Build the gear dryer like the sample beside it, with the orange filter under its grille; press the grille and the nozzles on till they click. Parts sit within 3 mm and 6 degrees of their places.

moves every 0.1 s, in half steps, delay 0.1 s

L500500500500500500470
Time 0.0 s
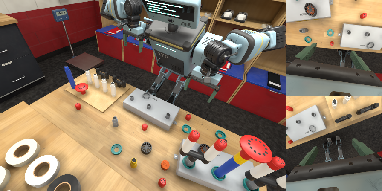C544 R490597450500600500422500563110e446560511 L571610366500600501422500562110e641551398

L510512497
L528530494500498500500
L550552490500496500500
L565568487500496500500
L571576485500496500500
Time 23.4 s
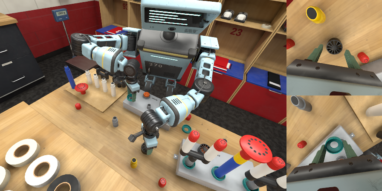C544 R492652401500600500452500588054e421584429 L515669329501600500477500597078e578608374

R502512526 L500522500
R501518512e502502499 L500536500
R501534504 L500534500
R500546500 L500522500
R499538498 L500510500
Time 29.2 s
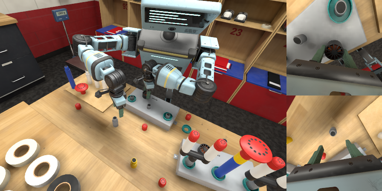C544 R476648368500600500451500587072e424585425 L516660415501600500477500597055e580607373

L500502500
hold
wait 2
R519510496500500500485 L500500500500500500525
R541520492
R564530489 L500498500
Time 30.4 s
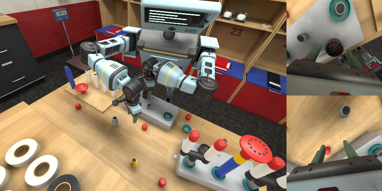C544 R497658364500600500451500587057e438590412 L517655415501600500477500597080e581604372

R569530486498502501500e557510470 L578490484500498500500
R550522490 L589514476
R529516496 L578530477
R513506498 L557532483
L531522492
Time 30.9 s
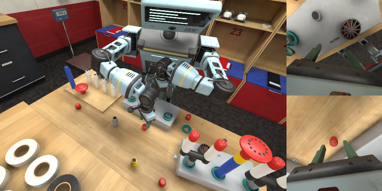C544 R513665361500600500452500588057e452593404 L536654411500600500476500597080e600604369

R500500500 L512510496
L503504498
hold
hold
hold
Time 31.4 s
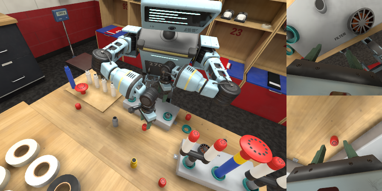C544 R514666361500600500452500588057e452593404 L540657409501600501476500597080e606606369

R497518500500500497500
R497536500
R500546500
R502544499
R500534500
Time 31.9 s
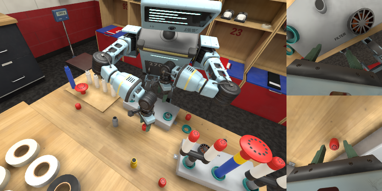C544 R514673361501600500452500588057e452597404 L540657409501600501476500597080e606605369

R500520500
R500510500
hold
hold
hold
R500500500500500500460
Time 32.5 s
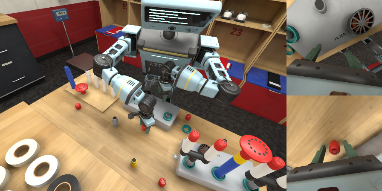C544 R514677361501600500452501588057e453600404 L540657409501600501476500597080e606605369

R500500500500500500460
R500500500500500500460
R500500500500500500460
hold
hold
R495492504 L508498491
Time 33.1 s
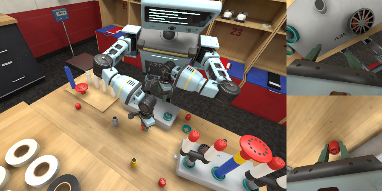C544 R514677361501600500452501588031e453600404 L540657409501600501476500597080e606605369

R488478511 L525496477
R469468525500502500500 L544496455
R445466543501506502500 L557498440
R429464555500506500500 L566502431
R422464563502506499500e416468555 L569504429
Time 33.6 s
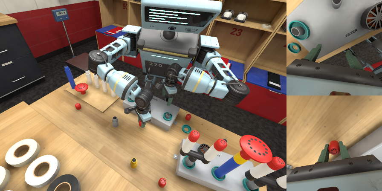C544 R507671366501600500454501589031e444596408 L549657401501600501476499597080e619605369

R421464564502506499500e419468562 L571502427e599490529
R421466564501506502500 L569500429
R421466564501506502500 L565504427
R419468565503508500500 L561514425500502500500
R418466564502508499500 L553528423
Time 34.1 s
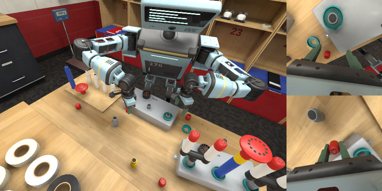C544 R486662383501600500459501591031e423589425 L567658381500600501476499597080e644604377

R419466565500506500500e440488594 L541546427
R421468564501506502500e445488601 L527556440
R419468565501506502500e453498605 L517552455
R420470567503506500500e456512612 L510540473
R419466565500506500500e466512618 L501516484
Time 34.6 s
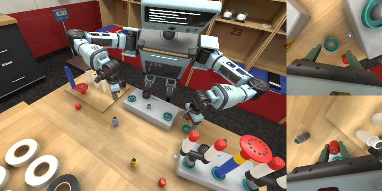C544 R464653401501600500465501594031e406587452 L577670364500600502477498597080e652609382

R420472567501506502500 L499508496
R423474570503506500500
R424478572503508500500
R425480573500506500500
R426484578501506502500
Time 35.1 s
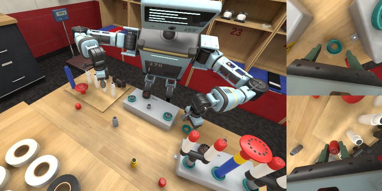C544 R443645419501600500470501595031e400594484 L577672362500600501477499597080e651609382

R427486579501506502500
R435490571501506502500
R447494559501506502500
R463496540
R480496520e510498523
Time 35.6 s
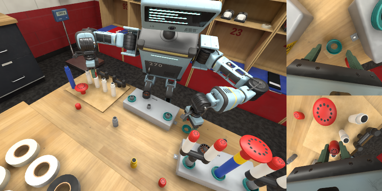C544 R425642438501600499476501597031e406605511 L577672362500600501477499597080e651609382

R493498508e503492508
Re501496502
hold
L500500500
hold
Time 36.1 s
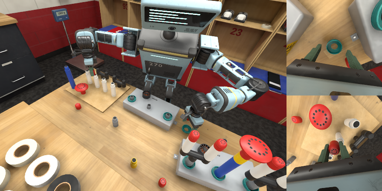C544 R423642441500600500476500597031e408604515 L577672362500600501477499597080e651609382

hold
hold
R506508518499502498500 L501516502
R512514536 L502532503499500498500
R509516533 L502532503
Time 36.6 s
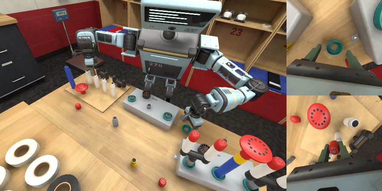C544 R423643444501600499477501597031e408605516 L577674362500600501477499597080e651610382

R505520516 L500522500
R501530504
R500540500
R500542500 L500500500
R500540500e504504505
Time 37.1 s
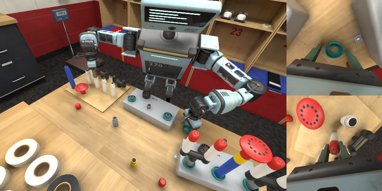C544 R424650447501600499477501597031e412606522 L578678362501600500477500597080e651612382

R500532500
R500524500
R500514500
R500506500
R500504500
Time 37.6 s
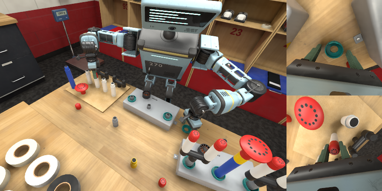C544 R424652447501600499477501597031e412606523 L578678362501600500477500597080e651612382

hold
hold
R500502500500500500526 L500500500500500500469
R500500500
hold
R500494500
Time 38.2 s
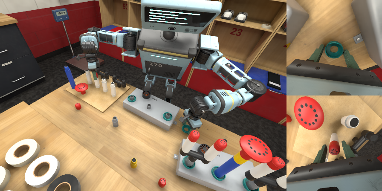C544 R424652447500600499477501597055e412606523 L578678362501600500477500597058e651612382

R500474500
R497452500 L500496500
R489428498 L498474501500500500493
R473414497e488478481 L493448500500500500504e498472494
R448420494e489464486 L476426501e484464485
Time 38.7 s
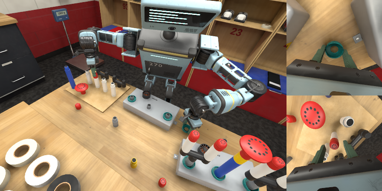C544 R423642447500600499477501597057e411605521 L578676362501600500477500597055e651611382

R425438493e493460490 L456418505e464464475
R408458491e496462491 L433424510
R400472490e495464486 L418436514
R396484485e490474477 L408452516
R398494484 L404466522
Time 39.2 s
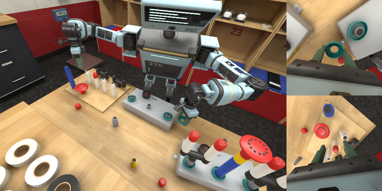C544 R403627445501600499477501597057e409596518 L564656364501600500477500597055e640602375

R414500484500498503500 L401478524
R434504489 L399486528
R461504494 L400494530
R483502498 L403502530e407496492
R494500499 L419508525e419498498
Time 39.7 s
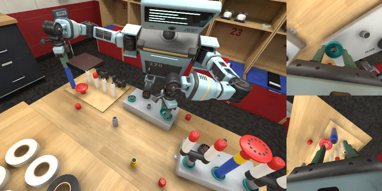C544 R383626441500600499476501597057e406594511 L537651371501600500477500597055e614601369

L439508518e441502501
L463506510501500502500e464504502
L482504503
hold
hold
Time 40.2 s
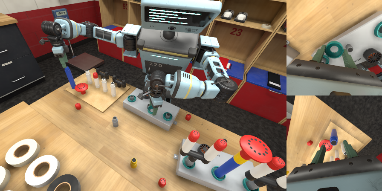C544 R382626441500600499476501597057e406594511 L523652375501600501477500597055e599601369

hold
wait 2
R499530498501502502500 L492502533
R499560498 L485504564
R498576501 L483506568
R498574501 L488508554
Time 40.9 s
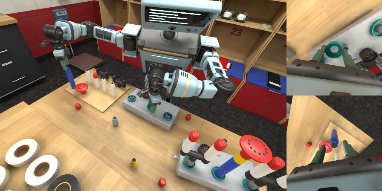C544 R382632441499600500477500597057e406594512 L521653381501600500477500597055e597601369

R500556500 L493514535500500500500
R502532499 L496520515
R502514499 L498534504
L500544500e501518502
Re499508498 L500538500
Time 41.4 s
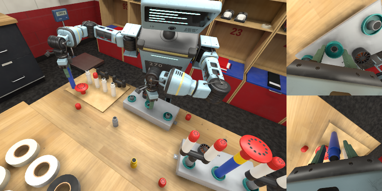C544 R382645441499600500477500597057e407593514 L519658390501600500477500597055e593605369

L500522500
hold
R498500501 L502502499
hold
hold
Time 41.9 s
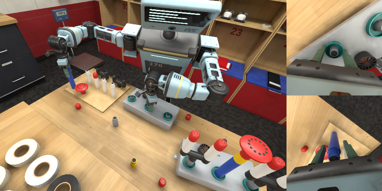C544 R382645441499600500477500597057e407594514 L519663390501600500477500597055e594607370

R500500500500500500469 L500500500500500500517
hold
hold
L502496499
L508482497
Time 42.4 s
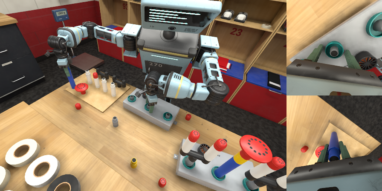C544 R382645441499600500477500597032e407594514 L519663390501600500477500597072e594607370

R500496500 L517466492
R502472499500500500493 L544462482
R503444498500500500504 L571464472
R520422493 L591468465e598478497
R538412487 L596472461e602480504
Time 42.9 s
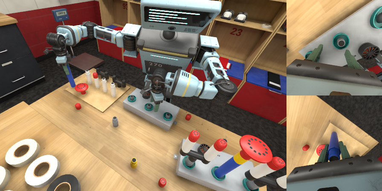C544 R382639441499600500477500597032e407594514 L529656386501600500477500597072e604603368

R562422479 L599476459e606486511
R581440472 L601482458e609490519
R593458468 L599482456
R598472464 L598486454
R601482462 L596492451
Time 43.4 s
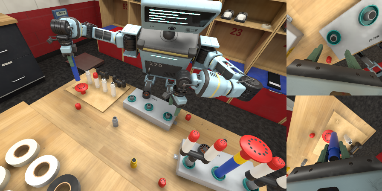C544 R400621435499600500477500597032e404595507 L555649375500600501477500597072e632599372

R603490461 L595498447
R603496461 L591504442e573498541
R603498461 L588512437e564500539
R600500460 L587520436e552504536
R602504459 L587524436e545508534
